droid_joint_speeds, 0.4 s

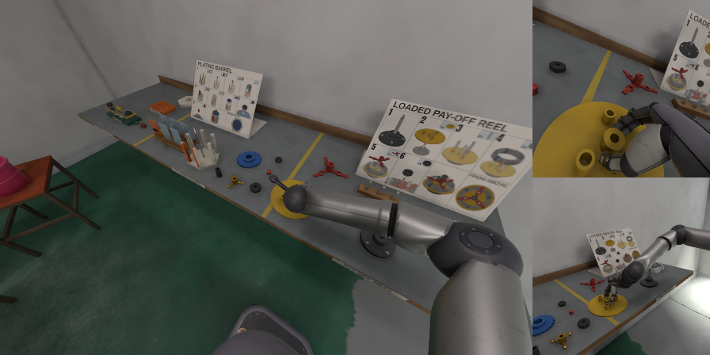R joints 99 6 69 99 50 70 -43, 501 154 26, 15 39 -91, 93 -37 0, 31, tips 13 18 104, 20 61 105, 5 61 105, -8 34 56. Torso joints 718. Base. Head 32 48. Camera 118 41 549, 57 35 -74, 52 -85 0

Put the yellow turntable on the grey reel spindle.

[0.00, 0.00, 0.01, 0.00, 0.00, 0.01, -0.01, 0.91, 0.003, 0.043, -0.009, -0.002, -0.027, -0.004, 0.000, -0.026, -0.006, 0.000, 0.000, -0.007, -0.003, 0.000, 0.000, 0.000, 0.00, 0.00]
